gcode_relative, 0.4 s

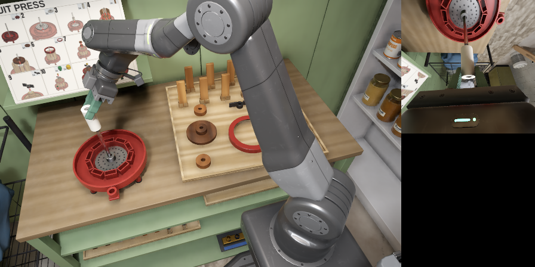R 489 474 283, -11 64 -76, -99 -16 0, 30. Base. Camera -163 300 833, 64 -14 -75, -27 -96 -5

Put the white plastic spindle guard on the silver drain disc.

G91 G1 X-0.4 Y0.1 Z-87.5 A0.0 B0.0 C0.0 S0.0
